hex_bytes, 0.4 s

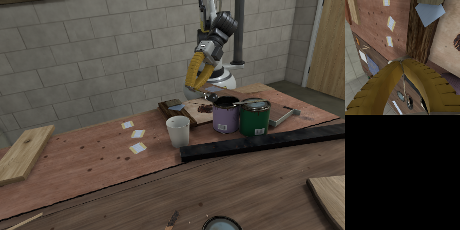R 32 249 646, -56 67 -49, 52 74 42, 0. Camera 380, -6 47 88, 99 12 0

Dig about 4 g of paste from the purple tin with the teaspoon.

7D68947E7655953B0BFFF
